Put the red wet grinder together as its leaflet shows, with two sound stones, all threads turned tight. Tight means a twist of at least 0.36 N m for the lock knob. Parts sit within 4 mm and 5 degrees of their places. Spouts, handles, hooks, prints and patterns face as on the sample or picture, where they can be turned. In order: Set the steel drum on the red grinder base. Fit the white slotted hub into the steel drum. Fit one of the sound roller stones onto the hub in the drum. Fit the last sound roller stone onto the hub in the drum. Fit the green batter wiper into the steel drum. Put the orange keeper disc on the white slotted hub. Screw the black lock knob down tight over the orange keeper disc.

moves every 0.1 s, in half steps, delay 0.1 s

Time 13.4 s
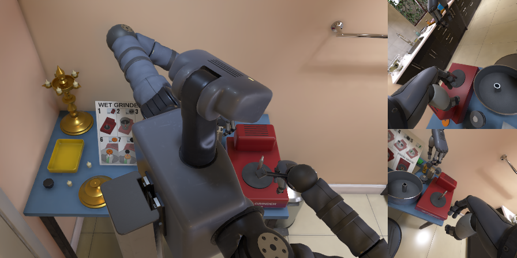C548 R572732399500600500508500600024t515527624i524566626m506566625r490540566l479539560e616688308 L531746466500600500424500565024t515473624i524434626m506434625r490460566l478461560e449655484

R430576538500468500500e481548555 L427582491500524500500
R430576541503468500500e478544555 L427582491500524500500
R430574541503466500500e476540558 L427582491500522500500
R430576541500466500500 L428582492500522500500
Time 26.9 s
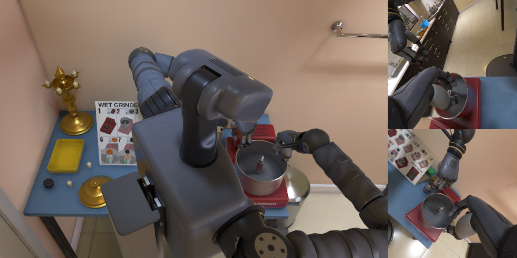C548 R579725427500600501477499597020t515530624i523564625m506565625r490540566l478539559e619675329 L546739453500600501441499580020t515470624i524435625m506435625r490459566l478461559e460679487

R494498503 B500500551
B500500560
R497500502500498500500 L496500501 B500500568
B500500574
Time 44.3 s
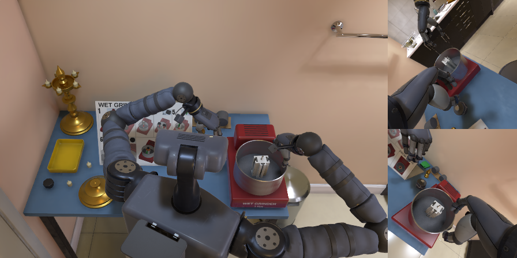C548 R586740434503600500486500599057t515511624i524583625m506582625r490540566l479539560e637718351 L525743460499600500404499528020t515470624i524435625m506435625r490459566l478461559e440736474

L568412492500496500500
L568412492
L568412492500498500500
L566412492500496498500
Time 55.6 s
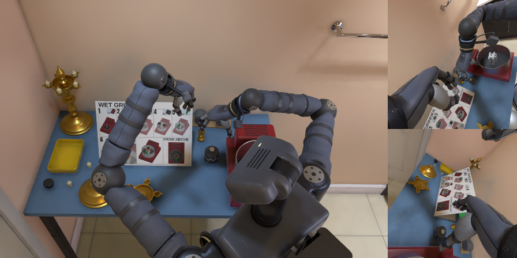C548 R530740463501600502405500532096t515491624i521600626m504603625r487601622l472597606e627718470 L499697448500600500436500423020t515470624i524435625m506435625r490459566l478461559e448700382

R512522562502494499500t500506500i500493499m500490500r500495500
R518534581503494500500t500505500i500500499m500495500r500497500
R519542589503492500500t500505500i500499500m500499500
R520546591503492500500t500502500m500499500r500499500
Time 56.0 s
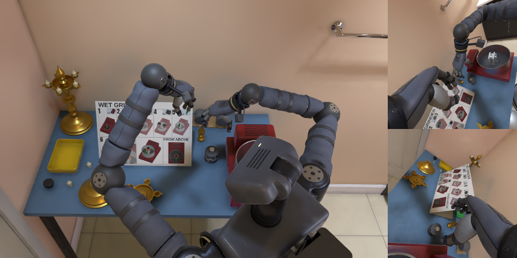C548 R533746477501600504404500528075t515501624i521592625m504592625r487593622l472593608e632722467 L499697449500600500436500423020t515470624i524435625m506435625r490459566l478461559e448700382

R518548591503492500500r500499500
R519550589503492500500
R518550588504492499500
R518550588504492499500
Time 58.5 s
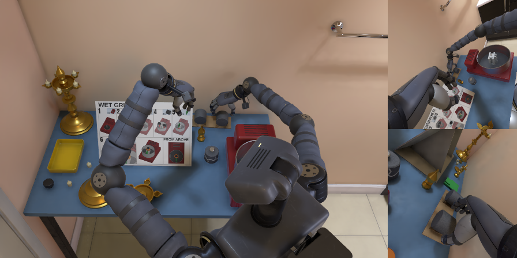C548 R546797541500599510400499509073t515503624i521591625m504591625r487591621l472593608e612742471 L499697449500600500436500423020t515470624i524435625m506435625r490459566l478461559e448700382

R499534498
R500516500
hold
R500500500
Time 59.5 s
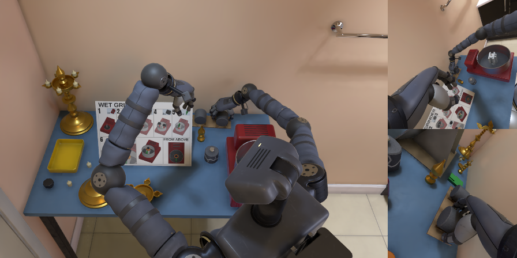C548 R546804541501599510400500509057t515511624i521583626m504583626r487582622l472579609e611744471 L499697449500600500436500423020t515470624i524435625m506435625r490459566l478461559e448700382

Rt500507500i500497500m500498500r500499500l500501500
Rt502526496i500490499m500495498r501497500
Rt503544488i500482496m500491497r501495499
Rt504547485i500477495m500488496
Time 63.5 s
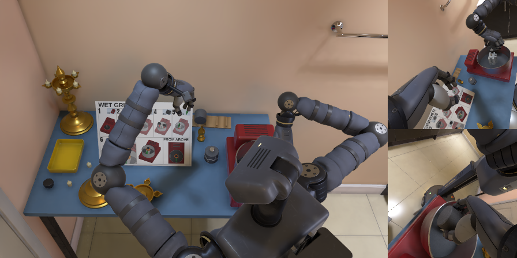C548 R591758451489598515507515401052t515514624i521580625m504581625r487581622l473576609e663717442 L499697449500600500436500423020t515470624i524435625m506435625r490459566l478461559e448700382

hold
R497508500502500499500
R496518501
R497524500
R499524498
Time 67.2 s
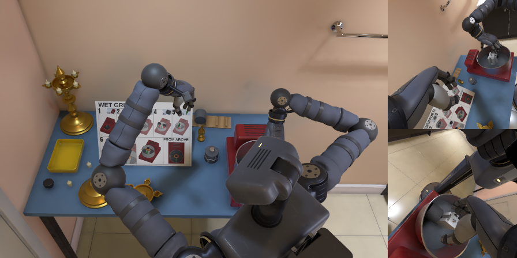C548 R579754456490598514500514401073t515503625i521591626m504591626r487591622l472593608e652721454 L499697449500600500436500423020t515470624i524435625m506435625r490459566l478461559e448700383

R407462551493502500500
R408470557493502500500
R413480564493504500500e402502552
R420494574490506500500e407498541
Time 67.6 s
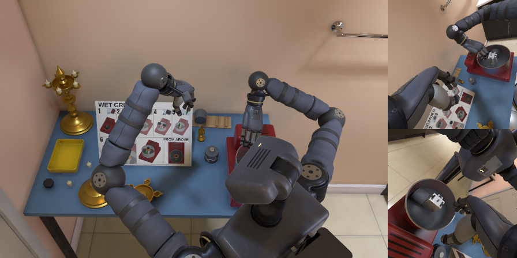C548 R560747468490599508498508400073t515503625i521591626m504591626r487591622l472593608e630724468 L499697448500600500436500423020t515470624i524435625m506435625r490459566l478461559e448700383

R431506586486508500500e417490532
R446518597484512502500e432490521
R466526605485520503500e441488517
R484524602485526503500e450488513
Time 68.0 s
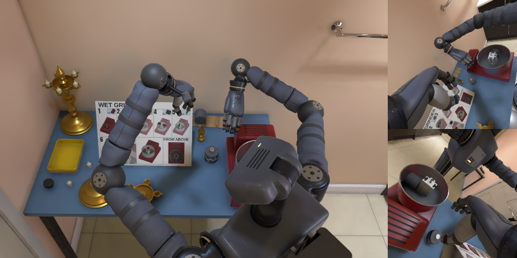C548 R548750487490599497489496401073t515503625i521591626m504591626r487591622l472593608e614722474 L499697449500600500436500423020t515470624i524435625m506435625r490459566l478461559e448701383

R495518594485532503500
R502512582488536504500
R503512574491536504500
R500512566493536505500
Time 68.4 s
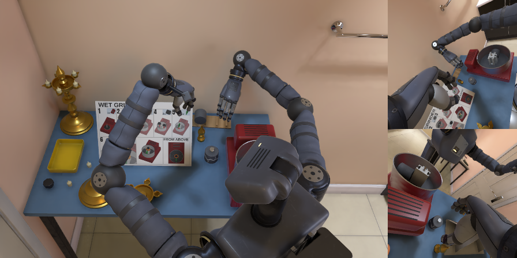C548 R547753505486598489465485407073t515503625i521591626m504591626r487591622l472593608e606722475 L499697449500600500436500423020t515470624i524435625m506435625r490459566l478461559e448700383

R497516558493538505500
R493520552493538505500
R486522549495538503500
R481526545498538504500
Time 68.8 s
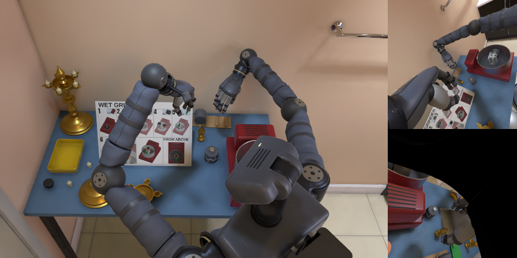C548 R544757518479597489440478423073t515503625i521591626m504591626r487591622l472593608e601723476 L499697449500600500436500423020t515470624i524435625m506435625r490459566l478461559e448701383

R478530542498538504500
R474532540498538504500
R471534538498538504500
R468538538500538503500
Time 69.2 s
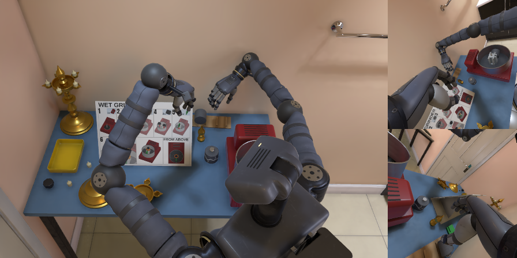C548 R538764526474596493421475444073t515503625i521591626m504591626r487591622l472593608e599726475 L499697449500600500436500423020t515470624i524435625m506435625r490459566l478461559e448700383

R467540536500538503500
R465540534500540503500
R464542533500540503500
R463544534500538503500
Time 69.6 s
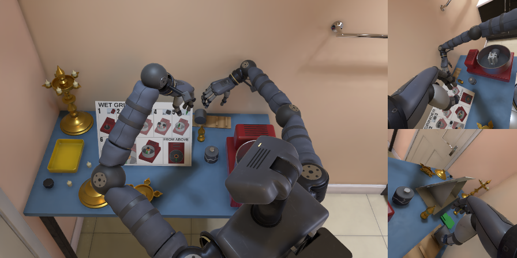C548 R532772533472596499410474465073t515503625i521591626m504591626r487591622l472593608e599732475 L499697449500600500436500423020t515470624i524435625m506435625r490459566l478461559e448700383

R460546533501538504500
R459548532501538504500
R459550529501538504500e499524496
R464548525501532502500e490516497
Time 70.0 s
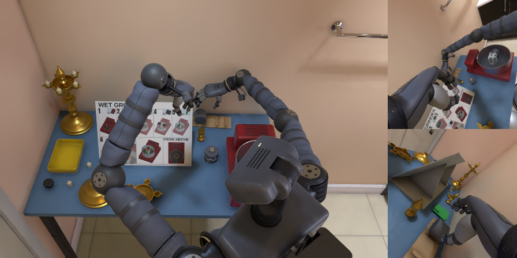C548 R523782540470595507405471492073t515503625i521591626m504591626r487591622l472593608e597737474 L499697449500600500436500423020t515470624i524435625m506435625r490459566l478461559e448700383

R476546517501524502500
R485532510501514502500
R495516503
hold
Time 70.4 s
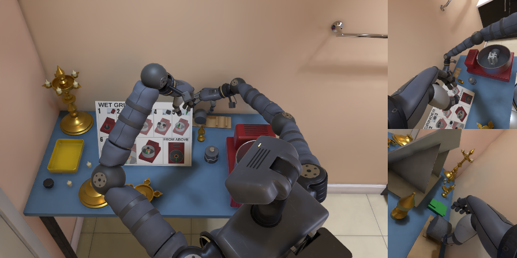C548 R520789543471595510405470503073t515503625i521591626m504591626r487591622l472593608e596740473 L499697449500600500436500423020t515470624i524435625m506435625r490459566l478461559e448701383

hold
hold
hold
R500516503
R501534504500502500500
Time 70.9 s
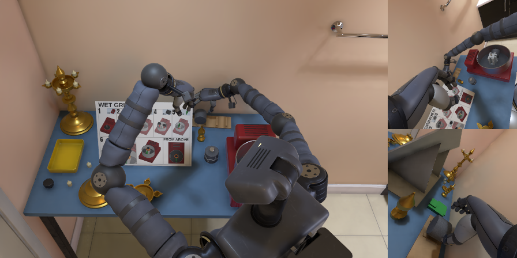C548 R520790543471595511405470503073t515503625i521591626m504591626r487591622l472593608e595741473 L499697449500600500436500423020t515470624i524435625m506435625r490459566l478461559e448701383

R500552503
R498556501
R500548500502500499500
R500534500
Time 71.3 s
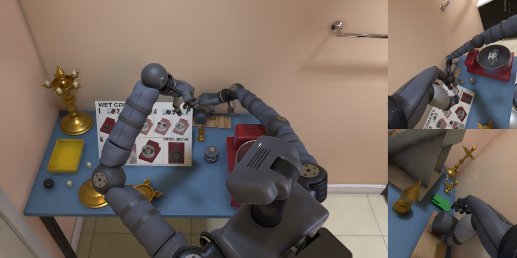C548 R519800544471595511405470503073t515503625i521591626m504591626r487591622l472593608e589745471 L499697449500600500436500423020t515470624i524435625m506435625r490459566l478461559e448701383

R500518500
hold
hold
hold
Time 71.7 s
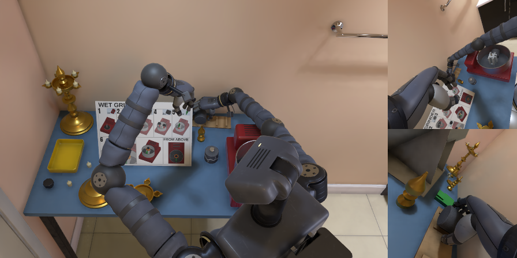C548 R520804544471595511404471503073t515503625i521591626m504591626r487591622l472593608e586746471 L499697449500600500436500423020t515470624i524435625m506435625r490459566l478461559e448701383

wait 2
R500500500t500503500i500496500m500496500r500496500l500496501 L487500492
Rt500511500i500488500m500488500r500488500l500488501 L473502482500498500500
R499500498t500511500l500489501 L453504472500496500500
R499500498t500511500i500489500m500488500r500488500l500488500 L441504466500494500500
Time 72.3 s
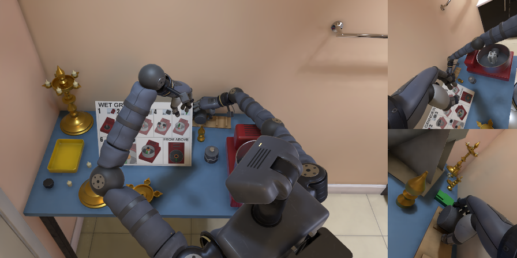C548 R520804544471595511404471503060t515509625i521584626m504584626r487584622l473585609e586746471 L495698446500600500437500423020t515470624i524435625m506435625r490459566l478461559e444702379

Rt500500499i499500500m500499500r500491500l500493500 L448502468
Rt501516498i499493499m500497499r501498500l500498500 L464502477500498500500
Rt502535492i499484497m500493497r501496499 L483502490
Rt504548486i500476495m500488497r501494499
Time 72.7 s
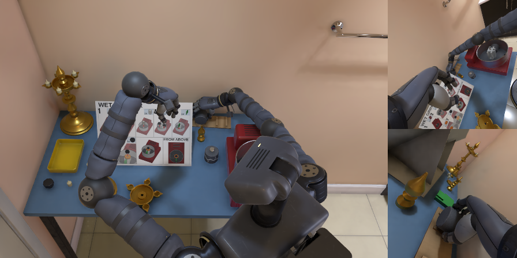C548 R519804544471595512404471503054t516511624i521580625m504580626r487579622l473577609e586746471 L485698440500600500439500421020t515470624i524435625m506435625r490459566l478461559e440704374

Rt503545486r501494499
R500496500t503547485i500473494m500484497l500497500
R499480498t503546484r501493499
R499456498l500497500
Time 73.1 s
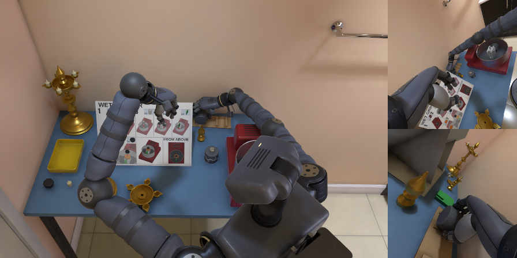C548 R520804544472595511404471503052t516513624i521579625m504580625r487579622l473577609e588746471 L485698440500600500439500421020t515470624i524435625m506435625r490459566l478461559e440704374

R499418496m500485496
R502388489500502500500e569454515
R502376482500506500500e572442515
R500380476499506498500
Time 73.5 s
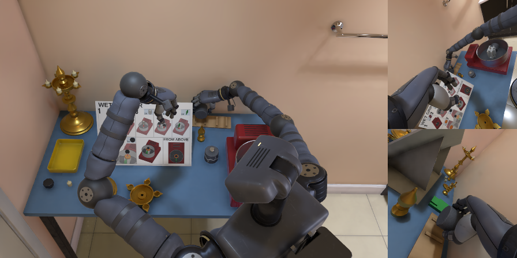C548 R520783542472595512404471505051t516513624i521579625m504580626r487579622l473575609e601737474 L485698441500600500439500421020t515470624i524435625m506435625r490459566l478461559e440704374

R498384472500506497500
R498384470499508496500
R499384464499510496500
R499386457499512496500e536438499
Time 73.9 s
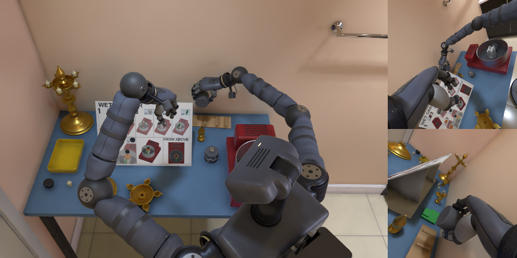C548 R519763537475596513404474510051t516513624i521579625m504580626r487579622l473575609e610726474 L485698441500600500439500421020t515470624i524435625m506435625r490459566l478461559e440704374

R497392448498514494500e533440494 Le499498498
R497396441498516494500e527444493
R496404429497518492500t502547483e527448490
R498412421496522491500e520448491
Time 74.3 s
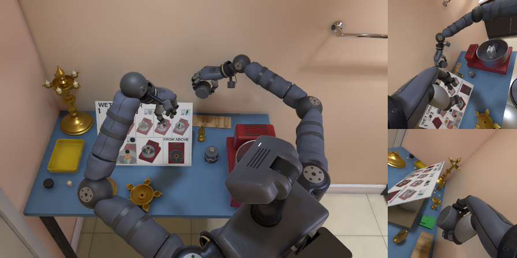C548 R519741526481597515405478520051t516513624i521579625m504580626r487579622l473575609e617714473 L485699441500600500439500421020t515470624i524435625m506435625r490459566l478461559e440704374

R494414416496524491500e515446490
R495422410496526491500e501448492
R495428406495526489500e494450492
R495444403494528487500e490452493
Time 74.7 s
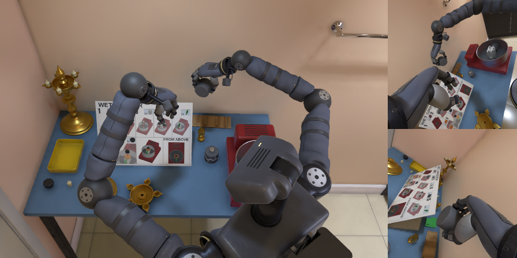C548 R519725508491598515409485538051t516513624i521579625m504580626r487579622l473575609e618703471 L485698441500600500439500421020t515470624i524435625m506435625r490459566l478461559e440704374

R494484401492528489500e487464495
R495526406493526490500
R496564422494522492500t501547484
R498580442494518495500
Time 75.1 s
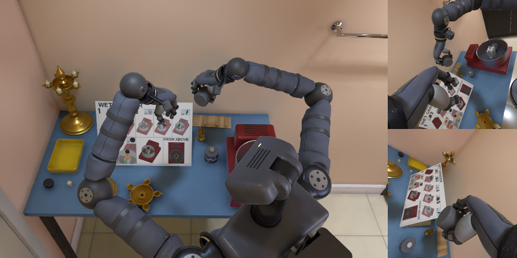C548 R518727486502599512418494557051t516513624i521579625m504580626r487579622l473575609e616699471 L485698440500600500439500421020t515470624i524435625m506435625r490459566l478461559e440704374

R501574463495512496500
R499552478496506498500
R499524488
hold
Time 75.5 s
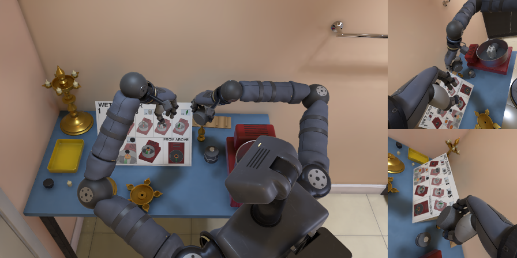C548 R518739481504600509421498562051t516513624i521579625m504580626r487579622l473575609e615703472 L485698441500600500439500421020t515470624i524435625m506435625r490459566l478461559e440704374

hold
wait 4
R500494497
hold
hold
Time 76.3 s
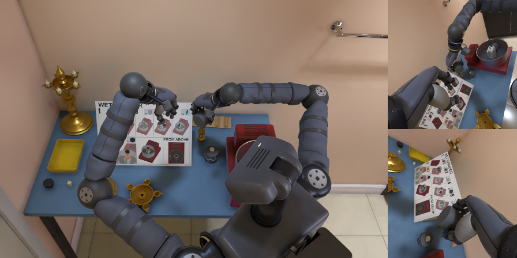C548 R518739480504600509421498561051t515513624i521579625m504580626r487579622l473575609e615703472 L485698441500600500439500421020t515470624i524435625m506435625r490459566l478461559e440704374

hold
B500500496
B500500485
B500500469
R506496501 L506498501 B500500454
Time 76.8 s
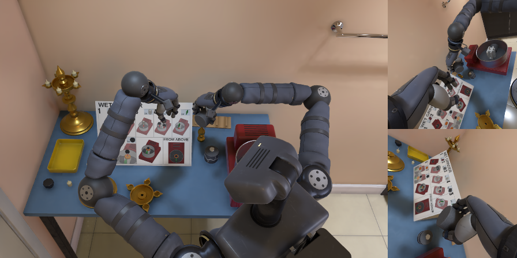C548 R523739482505599509424498565051t516513624i521579625m504580626r487579622l473575609e620703469 L488698443500600500436500424020t515470624i524435625m506435625r490459566l478461559e441704379

R507496502 B500500441
B500500433
R504494499 B500500428
B500500428
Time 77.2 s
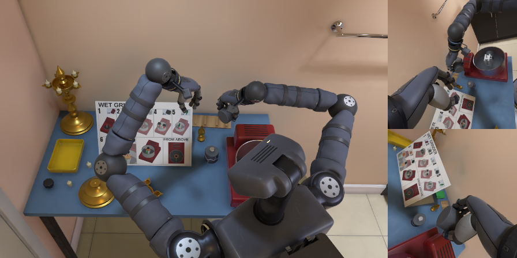C548 R550739487506600508437498578051t515513624i521579625m504580626r487579622l473575609e643703456 L509698456500600500422500437020t515470624i524435625m506435625r490459566l478461559e450704401

B500500432
B500500439
R497496498 B500500450
B500500464
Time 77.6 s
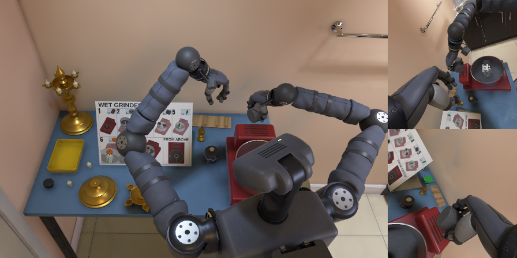C548 R577739487507600506453498588051t515513624i521579625m504580626r487579622l473575609e662703439 L531698463500600500412500452020t515470624i524435625m506435625r490459566l478461559e462704421

R494496499501500498500 B500500480
L495500497
R494494499
hold
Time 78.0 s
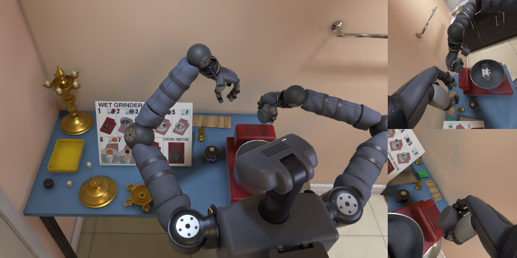C548 R581739486508599506456498590051t515513624i521579625m504580626r487579622l473575609e665703436 L534698464500600500410500456020t515470624i524435625m506435625r490459566l478461559e464704424

hold
L501498498
R501496498
hold
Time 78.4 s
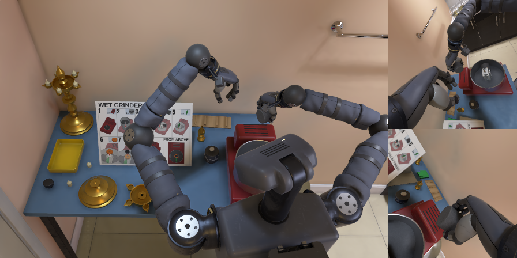C548 R581739486508599506456498590051t515513624i521579625m504580626r487579622l473575609e664703436 L534698464500600500410500456020t515470624i524435625m506435625r490459566l478461559e464704424

hold
R493494484498504499500
R485494469496510498500
R470500447493516496500
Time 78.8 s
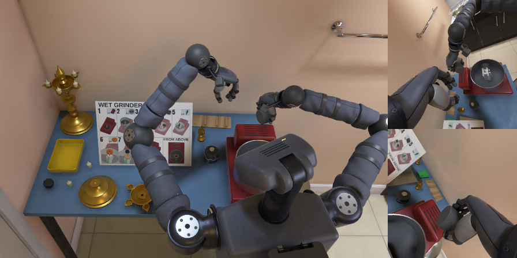C548 R580739483509599505459499591051t515513624i521579625m504580626r487579622l473575609e663702437 L534698464500600500410500455020t515470624i524435625m506435625r490459566l478461559e464704424

R459510429491522495500
R455520420490526497500
R456526419489526496500
R459532418489526496500e436480529
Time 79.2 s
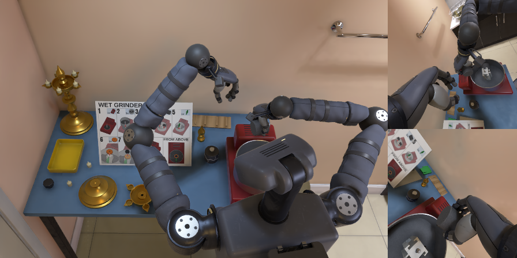C548 R571743467511599496475507597051t515513624i521579625m504580626r487579622l473575609e653698442 L534698464500600500410500455020t515470624i524435625m506435625r490459566l478461559e464704424

R459536420489526496500e432482529
R463542427489524499500e433494527
R466546438489520499500e438506525
R479544459494514499500e460512519
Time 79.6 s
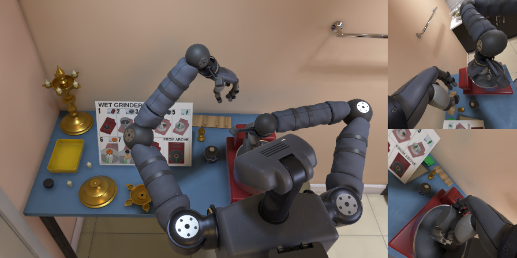C548 R563753451512598486492515599051t515513624i521579625m504580626r487579622l473575609e639697448 L534698464500600500410500456020t515470624i524435625m506435625r490459566l478461559e464704424

R490532481497506501500e476512510
R497516494e491508504
R499504497e497502501
R501496498500500500500
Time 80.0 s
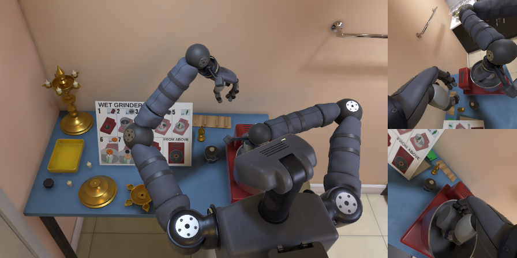C548 R561758449511598485495516599051t515513624i521579625m504580626r487579622l473575609e636699450 L534698464500600500410500456020t515470624i524435625m506435625r490459566l478461559e464704424

hold
hold
R500496500
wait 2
R502502505499506502500
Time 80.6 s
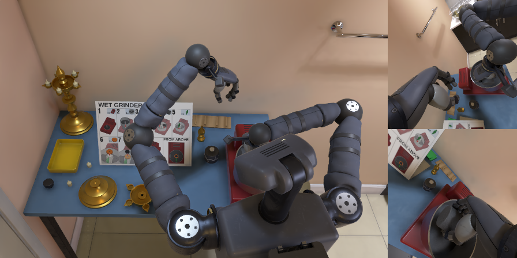C548 R562758449511598485495516599051t515513624i522579625m504580626r487579622l473575609e636699450 L534698464500600500410500456020t515470624i524435625m506435625r490459566l478461559e464704424

R503510511500512504500
R502518508501510503500
R501524503
R500530500
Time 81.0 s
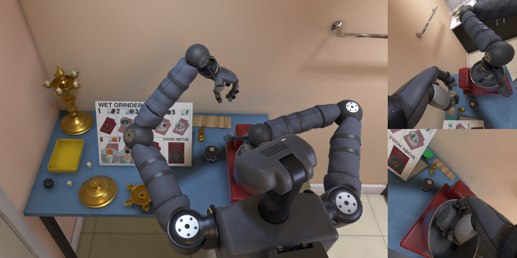C548 R562761450509598484501516599051t515513624i521579625m504580626r487579622l473575609e636701450 L534698464500600500410500455020t515470624i524435625m506435625r490459566l478461559e464704424

R499536497500498500500
R499546497
R501554498500498500500
R501554498500498500500e493526505
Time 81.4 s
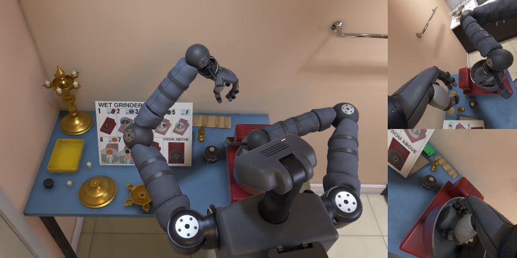C548 R562771450509598484500516599051t515513624i522579625m504580626r487579622l473575609e635707452 L534698464500600500410500455020t515470624i524435625m506435625r490459566l478461559e464704424

R499548497500498500500
R499534497500498500500
R499520497
R500506500
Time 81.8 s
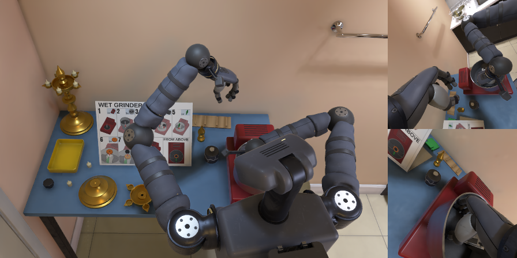C548 R562781450510598484498516599051t515513624i522579625m504580626r487579622l473575609e634712453 L534698464500600500410500455020t515470624i524435625m506435625r490459566l478461559e464704424

R500500500
Rt501547484i498473493m501485496
hold
R501498498t500536491i499479496m501488498r501495499
Rt500513498i501493499m500496499r501498500
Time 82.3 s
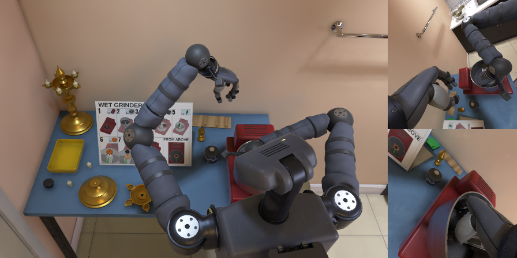C548 R562782450509598484498516599052t514513624i520579625m505580626r487580622l473575609e634712453 L534698464500600500410500456020t515470624i524435625m506435625r490459566l478461559e464704424

R500496500t501499500i501501500m500501500r500501500l500501500
Rt501498500i501502500m499502500r500502500l500503500
Rt501497500i500503500m499503500r500503500l500504500
Rt500497500i500504500m500504500r500504500l500505500
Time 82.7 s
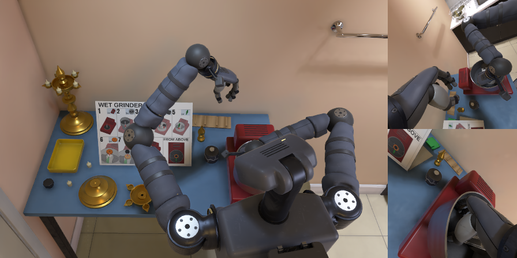C548 R562781450509598484498516599058t515509624i522582625m504582626r487582622l473577609e634712453 L534698464500600500410500456020t515470624i524435625m506435625r490459566l478461559e464704424

Rt500490499i500511500m500510500r500510500l500511500
Rt500493500i500507500m500506500r500507500
Rt500497500i500502500m500502500r500503500
R501498498t500502501
